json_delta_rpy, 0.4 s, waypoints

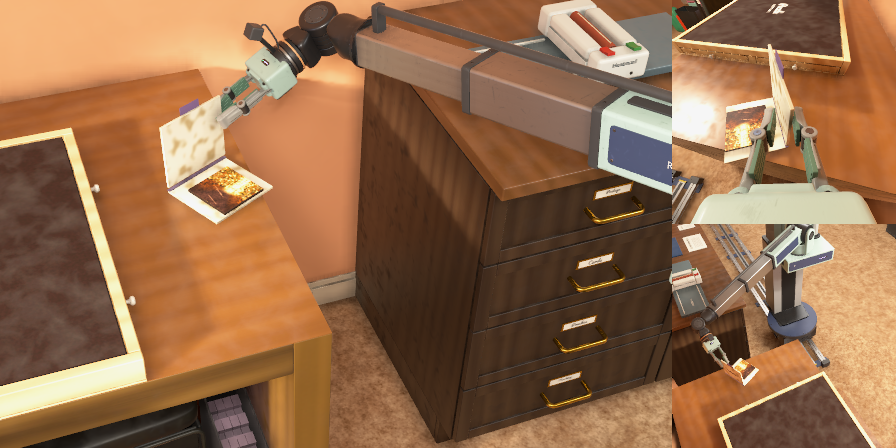R 630 -722 101, 88 23 -43, 26 -97 2, 21. Base. Camera 958 668 1087, -27 -71 -65, -94 34 2

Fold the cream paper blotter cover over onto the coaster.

{"arm": {"position": {"x": -15.6, "y": 34.8, "z": -15.5}, "rotation": {"roll": -30.3, "pitch": 0.4, "yaw": 16.1}}, "base": {"forward": -0.5, "left": 0.0, "turn_left": 0.0}}
